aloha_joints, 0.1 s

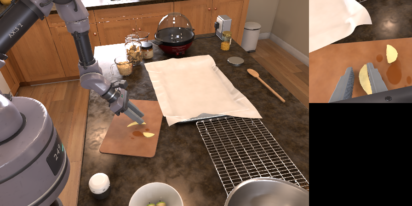R joints -34 52 128 -149 44 -11, 459 157 33, 60 -9 -79, -15 -99 0, 29. Torso joints 286. Camera 439 -565 676, 9 78 -62, 99 -16 -5
[-0.586, 0.906, 2.241, -2.606, 0.763, -0.194, 0.27, 0.286]

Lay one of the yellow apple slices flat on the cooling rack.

[-0.586, 0.916, 2.237, -2.614, 0.769, -0.188, 0.27, 0.286]
